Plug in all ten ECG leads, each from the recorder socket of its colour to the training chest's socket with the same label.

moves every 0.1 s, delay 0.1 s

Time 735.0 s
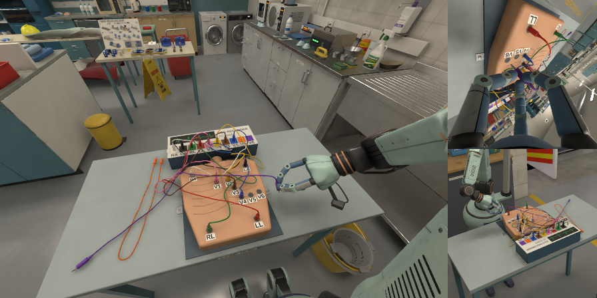C546 R546609319426567506433425500009t500482646i509503645m490500645e554511262 E487546

hold
hold
hold
hold
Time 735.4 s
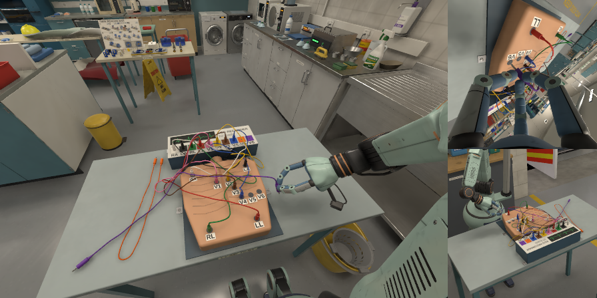C546 R546611320426567505433425500009t500482646i508503645m490500645e555511264 E487546

hold
hold
hold
R495494499
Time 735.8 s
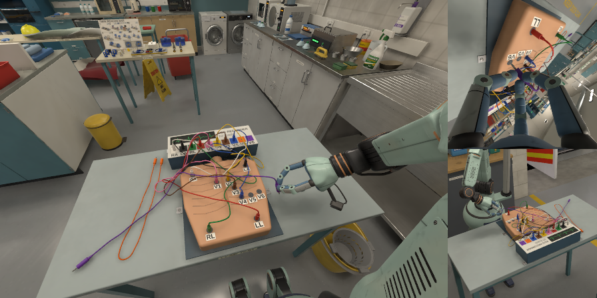C546 R546611320426567505433426500009t500482646i508503645m490500645e555511264 E487546

R489488497500500498500
R480488495500502493500
R473491494499504488500
R467494493498505485500
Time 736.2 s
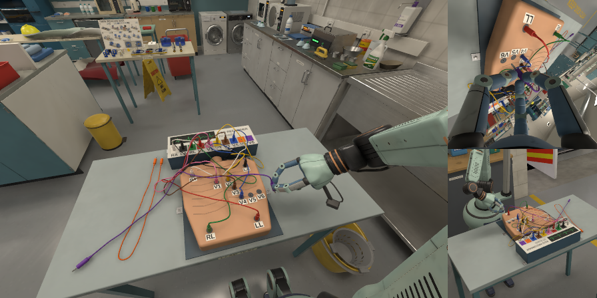C546 R540607318431572507428431502009t500482646i508503645m490500645e551510256 E487546

R465496493497505484500
R465497493497505484500
R469498493498505486500
R471499494498505488500
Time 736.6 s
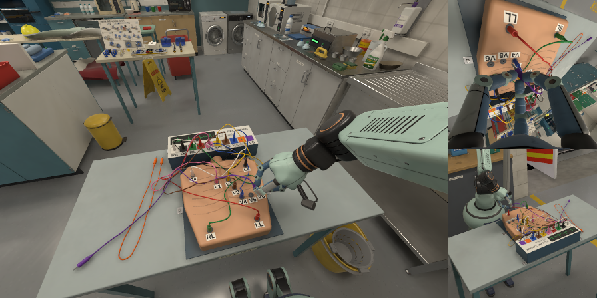C546 R526606315451587508414450510009t500482646i508503645m490500645e548508237 E487546

R474500495498504489500
R475501496498504489500
R475501495497504489500
R474502495497504489500
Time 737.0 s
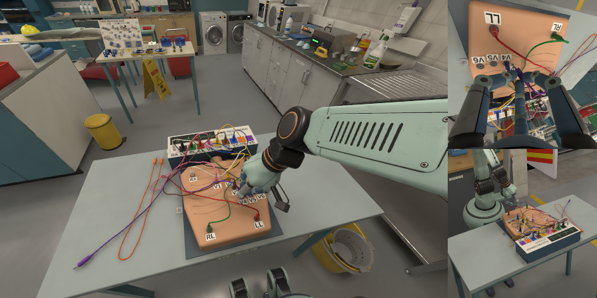C546 R515606313467594508407466516009t500482646i508503645m490500645e556508233 E487546

R474503495497504489500
R472504495497505488500
R470506494496505487500
R467508494495506486500
